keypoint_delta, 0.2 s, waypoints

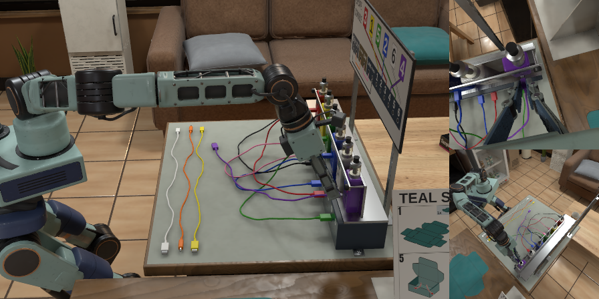R 213 705 983, 43 90 0, 1 0 -100, 12. Base. Camera 1623, -1 52 85, 100 3 0

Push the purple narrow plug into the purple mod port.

R504500500499500495499500506
